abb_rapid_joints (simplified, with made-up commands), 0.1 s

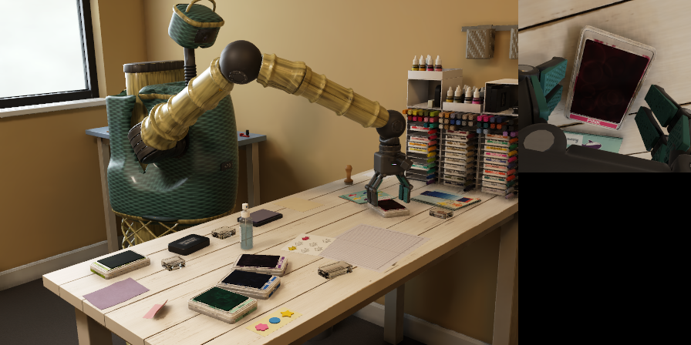R joints 123 9 48 87 -50 -63 92, 789 64 34, -1 0 -100, -61 -79 0, 93. Torso joints 412. Base. Camera 1506 -1471 542, -60 76 -24, 79 61 -3
MoveAbsJ [123.4,9.2,48.4,86.7,-49.8,-63.0,92.3], v10, fine, tool0;
g_MoveTo 92.6;
Set_torso [412.3];
Set_base [0.0,0.0,0.0];

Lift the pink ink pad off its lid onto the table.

MoveAbsJ [122.9,9.0,47.9,86.9,-50.1,-62.1,92.4], v80, fine, tool0;
